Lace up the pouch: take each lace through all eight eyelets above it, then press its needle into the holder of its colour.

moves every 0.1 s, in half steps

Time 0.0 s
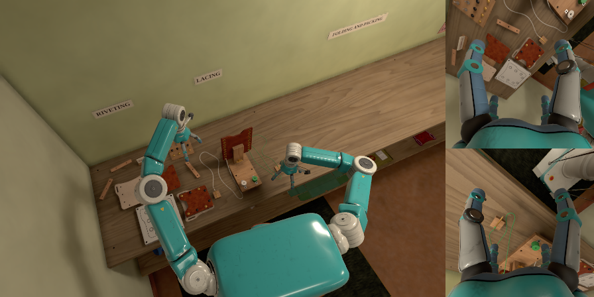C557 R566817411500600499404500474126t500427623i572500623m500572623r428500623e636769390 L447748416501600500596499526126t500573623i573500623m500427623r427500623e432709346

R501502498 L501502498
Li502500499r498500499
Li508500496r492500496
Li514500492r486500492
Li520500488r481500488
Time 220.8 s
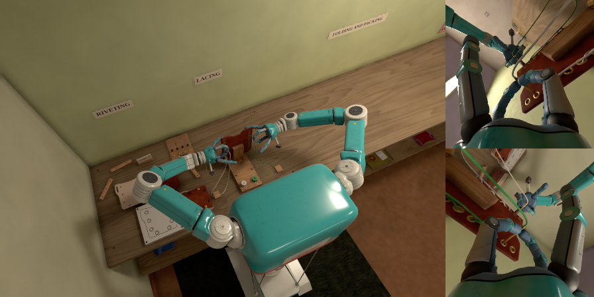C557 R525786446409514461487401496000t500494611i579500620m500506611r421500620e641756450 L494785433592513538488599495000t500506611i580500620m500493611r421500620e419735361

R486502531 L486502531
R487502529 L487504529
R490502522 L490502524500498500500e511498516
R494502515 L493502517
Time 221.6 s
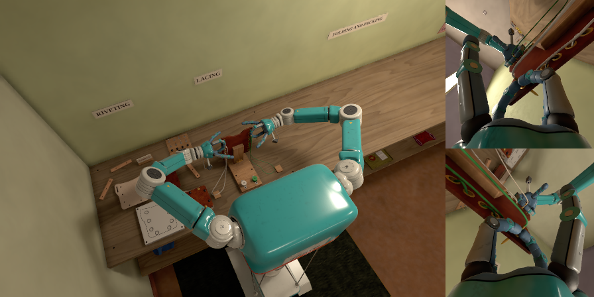C557 R522787453409514461487401496000t500494611i579500620m500506611r421500620e635756452 L491785440591513539488599495000t500506611i580500620m500493611r421500620e422735366

hold
hold
hold
hold
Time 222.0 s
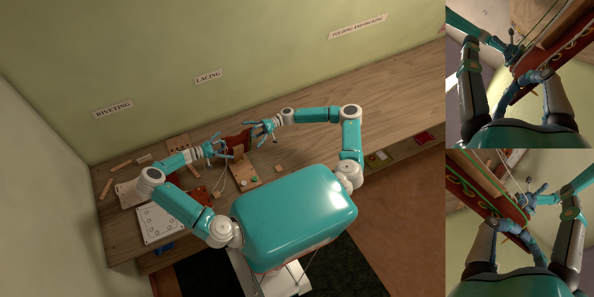C557 R522787453409514461487401496000t500494611i579500620m500506611r421500620e635756452 L491785440591513539488599495000t500506611i580500620m500493611r421500620e422735366

hold
hold
hold
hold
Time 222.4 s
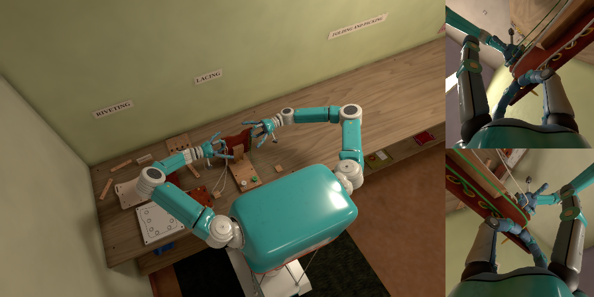C557 R522787453409514461487401496000t500494611i579500620m500506611r421500620e635756452 L491785440591513539488599495000t500506611i580500620m500493611r421500620e422735366

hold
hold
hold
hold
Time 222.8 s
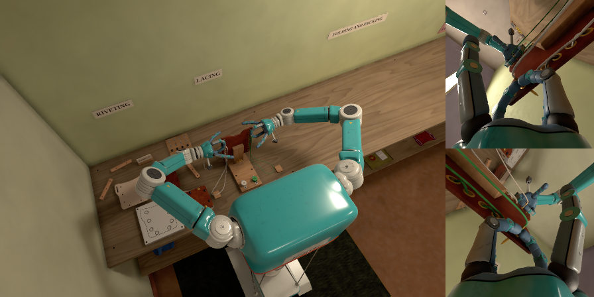C557 R522787453409514461487401496000t500494611i579500620m500506611r421500620e635756452 L491785440591513539488599495000t500506611i580500620m500493611r421500620e422735366

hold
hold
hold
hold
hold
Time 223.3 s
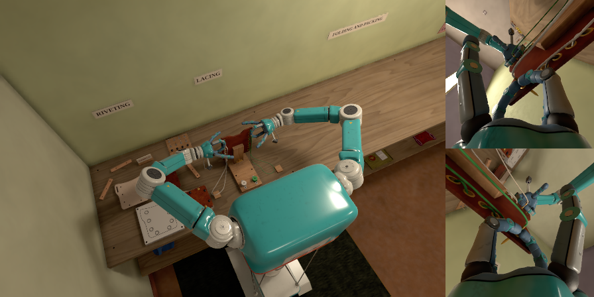C557 R522787453409514461487401496000t500494611i579500620m500506611r421500620e635756452 L491785440591513539488599495000t500506611i580500620m500493611r421500620e422735366

Rt500502499m500498499 Lt500498499m500503498
Rt500500501m500499500 Lt500500501m500501500
Rt500498500m500502500 Lt500502500m500498500
Rt500497500m500503500 Lt500503500m500497500
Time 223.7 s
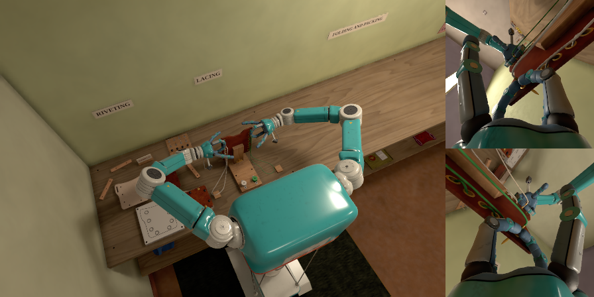C557 R522787453409514461487401496000t500493612i579500620m500507612r421500620e635756452 L491785440591513539488599495000t500506611i580500620m500493611r421500620e422735366

Rt500496499m500505499 Lt500504500m500495500
Rt500492500i507500496m500508500r493500496 Lt500508500i507500495m500492500r492500495
Ri512500493r488500493 Li510500494r489500493
Ri513500492r487500492 Li511500493r489500493
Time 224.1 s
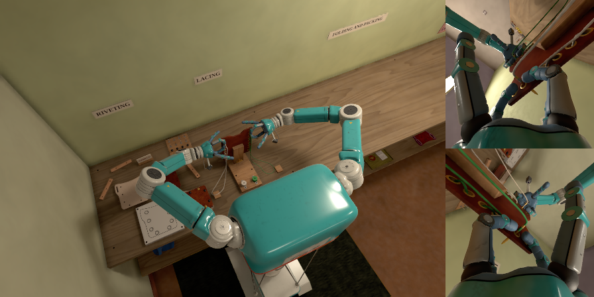C557 R522787453409514461487401496015t500485611i587500615m500514611r412500615e635756452 L491785440591513539488599495016t500515611i587500616m500486611r414500616e422735366

Ri509500493r490500493 Li510500493r491500493
Ri506500495r494500495 Li506500495r493500494
R506500501i503500497 L495500496i504500496r494500495
R516498503r498500498 L486498492i503500497r497500498
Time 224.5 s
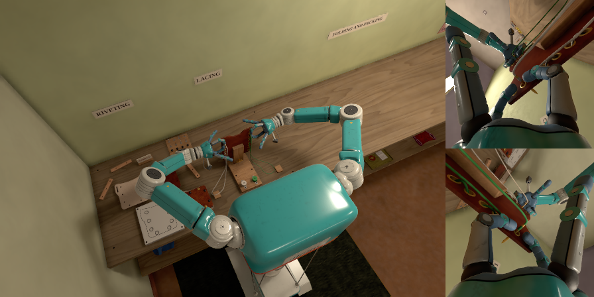C557 R522787454409514461487401496017t500485611i593500612m500515611r406500610e636756452 L491785440591513539488599495018t500515611i593500611m500484611r406500610e422735365

R524498506r498500498 L479498489
R528498510502500501500 L472498488502500501500r499500499
R523500518r497500497 L471498496
R510500526 L473500512r499500499
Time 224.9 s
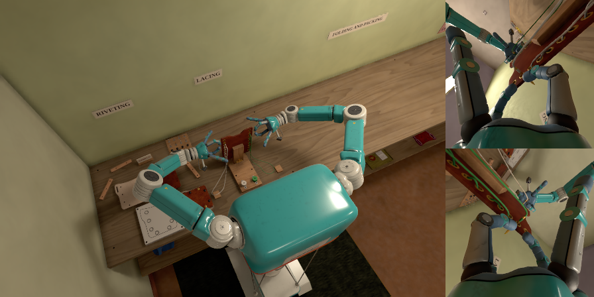C557 R528786457409514461487401496017t500484611i593500612m500515611r406500610e639755451 L484784439591513539488599495018t500516611i593500612m500484611r404500609e420734362

R498502530500502500500 L479504524500498500500
R489504526 L487506525
R489504515r498500498 L495504517
hold
